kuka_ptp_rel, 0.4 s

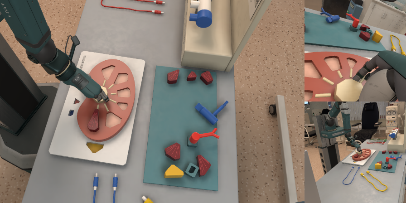R joints -3 45 137 -42 27, 482 48 901, 10 28 -96, 95 -32 0, 31, tips 16 15 124, 15 77 125, 7 45 63. Torso joints 752. Camera 779 -253 1664, -15 42 -90, 90 44 5

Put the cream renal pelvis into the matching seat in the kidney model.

PTP_REL {A1 0.05, A2 -3.08, A3 1.30, A4 1.76, A5 -0.04}
GRIP(44.1)
SET_thumb({thumb_x 0.2, thumb_y -11.0, thumb_z 0.1})
SET_index({index_x -0.2, index_y 12.6, index_z 0.1})
SET_middle({middle_x 0.0, middle_y -1.0, middle_z 5.1})
